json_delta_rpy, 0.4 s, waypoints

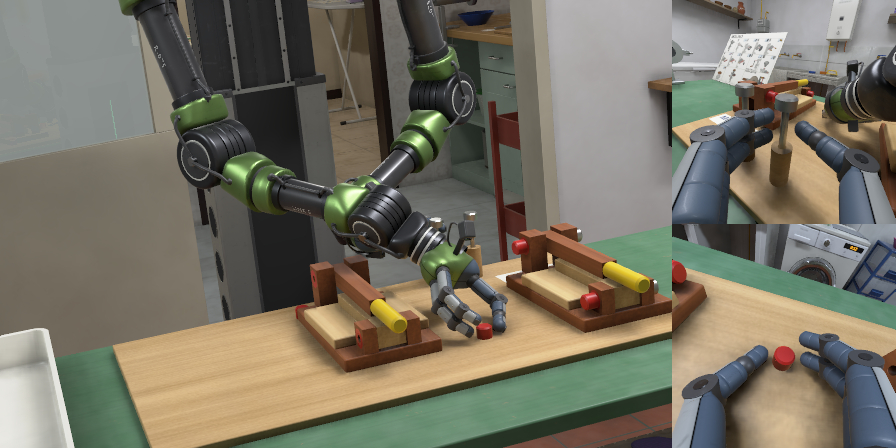R 653 99 32, 88 3 -47, 19 -93 30, 31, tips 0 -25 145, 12 24 147, -12 24 147. L 398 134 87, 82 57 0, 57 -82 0, 21, tips 0 20 145, 12 -18 146, -12 -18 146. Base. Camera 2006 -485 586, -93 27 -26, 30 95 -12

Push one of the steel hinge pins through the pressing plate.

{"right": {"position": {"x": 0.2, "y": 0.1, "z": -0.7}, "rotation": {"roll": 0.1, "pitch": 0.0, "yaw": 0.0}, "grip": 0.16, "thumb": {"thumb_x": 0.0, "thumb_y": 8.2, "thumb_z": -0.1}, "index": {"index_x": 0.0, "index_y": -8.5, "index_z": 0.0}, "middle": {"middle_x": 0.0, "middle_y": -8.0, "middle_z": 0.0}}, "left": {"position": {"x": 0.6, "y": 0.2, "z": -0.7}, "grip": 0.11, "thumb": {"thumb_x": 0.0, "thumb_y": -4.5, "thumb_z": 0.0}, "index": {"index_x": 0.0, "index_y": 3.5, "index_z": 0.0}, "middle": {"middle_x": 0.0, "middle_y": 3.5, "middle_z": 0.0}}, "base": {"forward": -0.1, "left": 0.0, "turn_left": 0.0}}
